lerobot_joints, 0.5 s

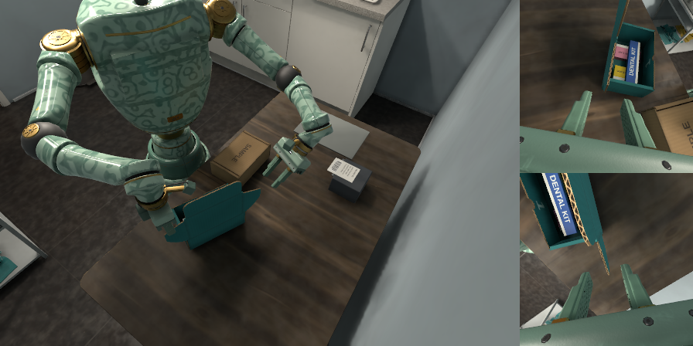R joints 88 27 -75 69 119 -116 -10, 595 -183 220, 0 5 -100, 100 0 0, 40. L joints 65 30 -45 69 123 -100 -34, 588 148 196, 0 -68 -73, -100 0 0, 40. Torso joints 315. Base. Camera 1039 -198 945, -51 34 -79, 51 86 4
{"right_j1.pos": 87.9, "right_j2.pos": 26.9, "right_j3.pos": -74.7, "right_j4.pos": 69.4, "right_j5.pos": 118.6, "right_j6.pos": -116.4, "right_j7.pos": -10.1, "right_grip.pos": 36, "left_j1.pos": 65.0, "left_j2.pos": 30.3, "left_j3.pos": -45.3, "left_j4.pos": 68.6, "left_j5.pos": 123.4, "left_j6.pos": -99.8, "left_j7.pos": -34.1, "left_grip.pos": 36, "t1.pos": 314.5, "forward.pos": 0.0, "left.pos": 0.0, "turn_left.pos": 0.0}

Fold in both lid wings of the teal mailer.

{"right_j1.pos": 83.8, "right_j2.pos": 26.3, "right_j3.pos": -74.4, "right_j4.pos": 69.6, "right_j5.pos": 113.4, "right_j6.pos": -112.1, "right_j7.pos": -12.8, "right_grip.pos": 36, "left_j1.pos": 62.8, "left_j2.pos": 27.9, "left_j3.pos": -46.0, "left_j4.pos": 68.8, "left_j5.pos": 118.2, "left_j6.pos": -95.8, "left_j7.pos": -35.1, "left_grip.pos": 36, "t1.pos": 314.5, "forward.pos": 0.1, "left.pos": 0.0, "turn_left.pos": 0.0}
